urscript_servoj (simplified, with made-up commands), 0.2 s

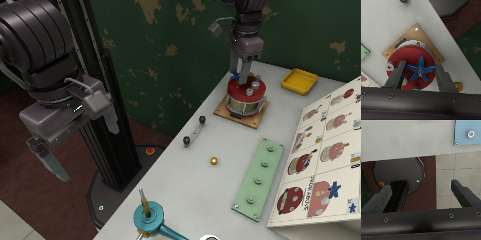R joints -49 -8 9 133 -14 -83 2, 209 -243 177, 0 0 -100, 0 -100 0, 110. L joints -19 1 1 108 -41 -87 -94, 333 190 126, 0 0 -100, -72 69 0, 53. Torso joints 916. Base. Camera 485 -369 489, -39 60 -70, 86 51 -3
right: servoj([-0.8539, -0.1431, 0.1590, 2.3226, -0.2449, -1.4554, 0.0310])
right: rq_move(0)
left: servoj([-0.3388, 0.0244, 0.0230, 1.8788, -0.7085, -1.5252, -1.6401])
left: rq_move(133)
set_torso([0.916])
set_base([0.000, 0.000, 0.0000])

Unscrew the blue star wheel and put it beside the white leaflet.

right: servoj([-0.8531, -0.1426, 0.1585, 2.3227, -0.2447, -1.4564, 0.0314])
left: servoj([-0.3511, 0.0254, -0.0195, 1.8864, -0.4847, -1.5294, -1.3333])
left: rq_move(156)
